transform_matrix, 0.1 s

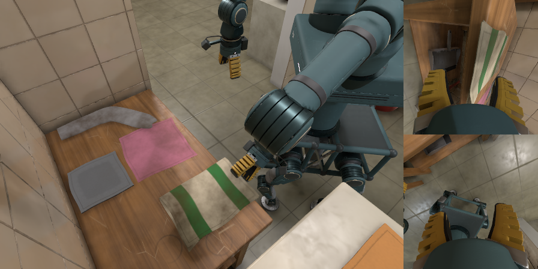R 400 20 734, 0 0 -100, 48 -88 0, 71. L 325 346 553, 59 57 -57, 41 39 83, 71. Camera 367 764 1231, 12 -64 -76, -99 -16 -3
right matrix: 0.879 0.477 0.000 0.400 0.477 -0.879 -0.001 0.020 0.000 0.001 -1.000 0.734; gripper: 0.071
left matrix: -0.693 0.410 0.593 0.325 0.721 0.389 0.574 0.346 0.005 0.825 -0.565 0.553; gripper: 0.071

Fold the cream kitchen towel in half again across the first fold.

right matrix: 0.879 0.477 0.000 0.400 0.477 -0.879 0.000 0.020 0.000 0.000 -1.000 0.734; gripper: 0.070
left matrix: -0.694 0.405 0.596 0.331 0.720 0.394 0.571 0.351 -0.004 0.825 -0.565 0.556; gripper: 0.035
